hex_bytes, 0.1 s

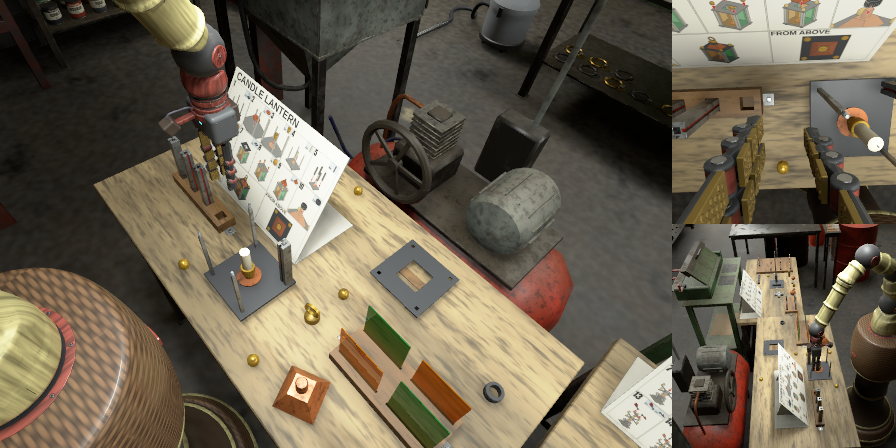R -195 640 614, 0 100 -1, 66 -1 -75, 36. Camera 863, 5 79 61, 100 -6 0

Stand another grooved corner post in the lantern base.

7F16DA82C800800800BA6
